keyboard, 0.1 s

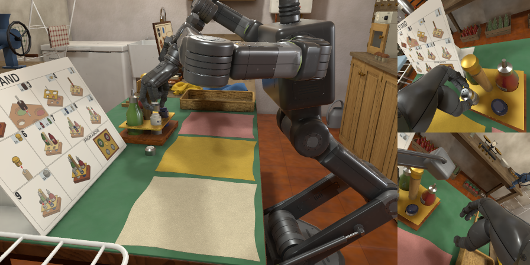R -85 193 1144, 0 100 0, -99 0 14, 46, tips 15 16 124, 24 77 126, 6 77 125, -10 40 66, -22 39 59. L -135 272 945, -3 99 11, 87 -3 50, 23, tips 16 -26 124, 24 -65 126, 6 -63 125, -10 -43 56, -22 -42 51. Base. Camera 385, 0 36 93, 100 0 0

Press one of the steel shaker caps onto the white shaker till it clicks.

L> f1 x14
